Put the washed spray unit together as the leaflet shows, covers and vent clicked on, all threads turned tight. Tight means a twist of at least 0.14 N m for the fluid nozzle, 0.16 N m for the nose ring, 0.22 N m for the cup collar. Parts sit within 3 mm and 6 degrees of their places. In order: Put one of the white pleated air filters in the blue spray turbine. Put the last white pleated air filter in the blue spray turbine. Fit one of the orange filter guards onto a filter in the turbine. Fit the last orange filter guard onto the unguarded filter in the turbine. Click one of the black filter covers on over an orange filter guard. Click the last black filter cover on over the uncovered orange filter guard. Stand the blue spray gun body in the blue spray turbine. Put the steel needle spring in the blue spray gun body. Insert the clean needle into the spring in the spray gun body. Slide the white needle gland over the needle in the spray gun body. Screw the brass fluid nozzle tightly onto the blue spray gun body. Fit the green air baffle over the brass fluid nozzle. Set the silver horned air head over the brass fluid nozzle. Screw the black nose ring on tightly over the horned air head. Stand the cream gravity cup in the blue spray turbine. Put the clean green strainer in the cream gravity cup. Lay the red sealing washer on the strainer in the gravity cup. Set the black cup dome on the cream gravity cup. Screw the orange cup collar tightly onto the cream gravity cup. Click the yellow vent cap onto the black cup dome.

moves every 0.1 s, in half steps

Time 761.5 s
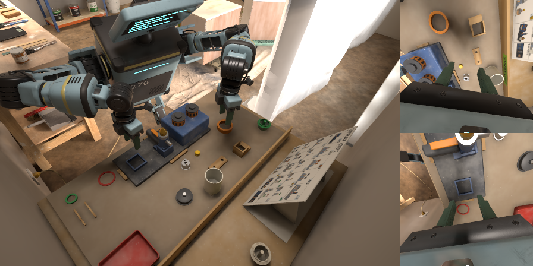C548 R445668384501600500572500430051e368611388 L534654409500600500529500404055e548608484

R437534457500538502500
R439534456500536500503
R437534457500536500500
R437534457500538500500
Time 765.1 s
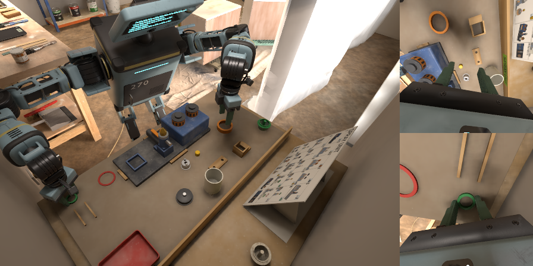C548 R391705348500600500469500405040e335638399 L534654409500600500529500404055e548608484

R504480501e502488500 Le500500502
R512462508
R533450522500490500500
R554450539500480500500
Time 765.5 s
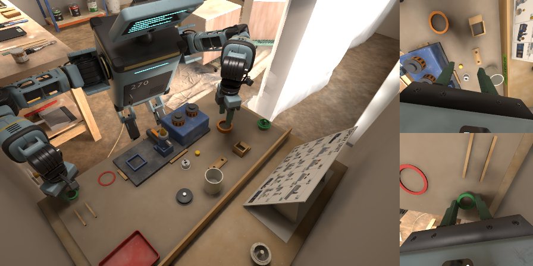C548 R394698350500600500472500404040e335636399 L534654409500600500529500404055e548608484

R572448548500474500500
R579450555500472502500
R582452558500472502500e540468476
R584452558500472500500e543462478
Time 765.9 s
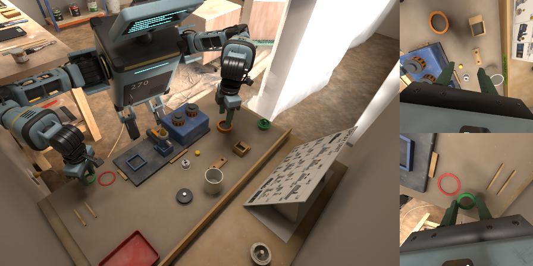C548 R411687361499600500492500400040e342630395 L534654409500600500529500404055e548608484

R584452558502472500500e553460476
R584454558502472500500e557460477
R584452558500472500500e561460479
R584452558500472500500e566458482
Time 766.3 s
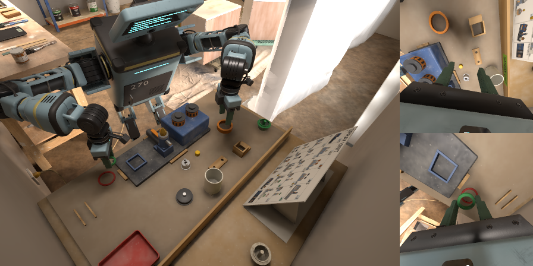C548 R429677374499600500513500401040e354622390 L534654409500600500529500404055e548608484

R584452558502470500500e570456485
R582454558502472500500
R584452558500472498500
R581454556500472498500
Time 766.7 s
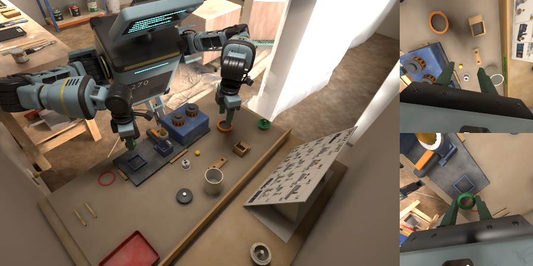C548 R447667386500600500534500406040e371612387 L534654409500600500529500404055e548608484

R583452556500474500500
R581458556500474500500e587462508
R577474553502474500500e579470510
R566492547502476500500
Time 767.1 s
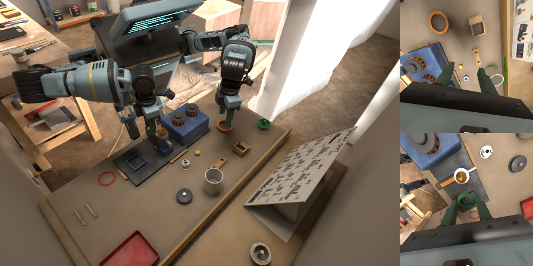C548 R465658398500600500552500415040e389605389 L534654409500600500529500404055e548608484

R547506532500482500500
R530516521500488500500
R516512509
R507506503
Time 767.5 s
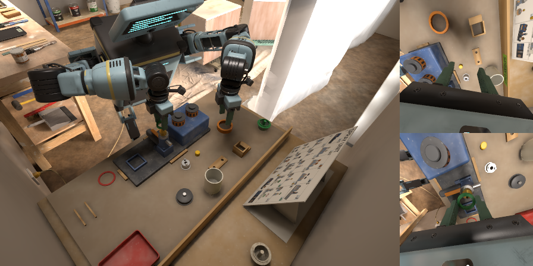C548 R472660403499600500560501420040e397605389 L534654409500600500529500404055e548608484

R500500500500500498500
R500500500
hold
hold
hold
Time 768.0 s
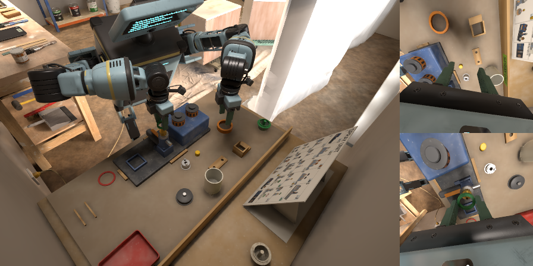C548 R473660403500600500560500420040e397605389 L534654409500600500529500404055e548608484

R500508500
R502516498
R502518498
R502520500
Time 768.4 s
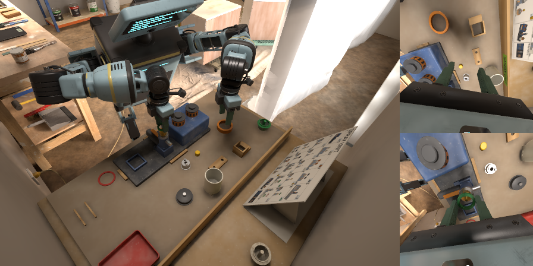C548 R473663403500600500560500420040e397606389 L534654409500600500529500404055e548608484

R502526500
R500534500
R500534500
R500528500
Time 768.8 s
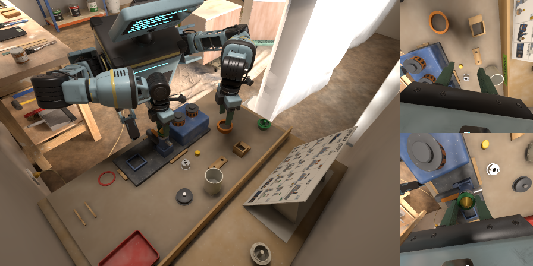C548 R473670403500600500560500420040e398609387 L534654409500600500529500404055e548608484

R500516500
R500506500
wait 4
R500500500
hold
hold
R500500500500500500516
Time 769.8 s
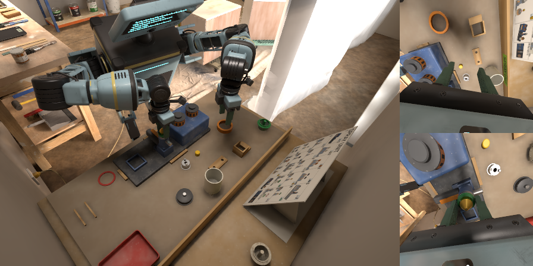C548 R473671403500600500560500420040e398610387 L534654409500600500529500404055e548608484

hold
hold
hold
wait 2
R496482491 L484514493
